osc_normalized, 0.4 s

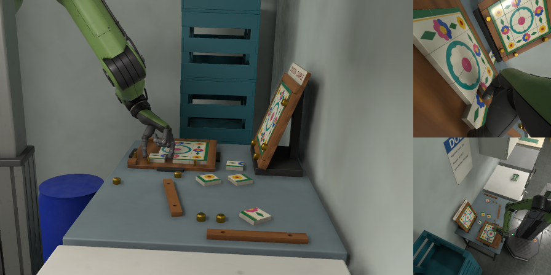R 145 -438 870, -48 7 -88, -20 -98 3, 42, tips 15 8 124, 14 85 125, 6 44 74, -10 40 65. Base. Camera -1105 -427 1283, 95 -12 -27, -12 -99 3

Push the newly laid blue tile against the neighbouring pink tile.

[-0.069, -0.031, 0.026, -0.135, -0.095, -0.140, 0.14, 0.000, 0.000, 0.000, 0.000, 0.000, 0.000, 0.000, 0.002, 0.007, 0.000, 0.005, 0.008, 0.000, 0.000, 0.000]
